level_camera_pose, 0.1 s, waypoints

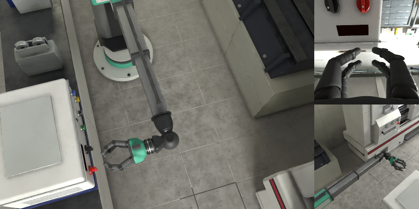R -185 1082 234, -96 2 -29, 29 0 -96, 26, tips 18 -21 146, 18 21 147, -18 21 147, -18 -21 147. Camera 2048, 0 92 39, 100 0 0
R454770309404502471529500404026t500500500i500500500m500500500r500500500

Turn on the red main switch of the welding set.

R454780309404501471529501404026i500500499
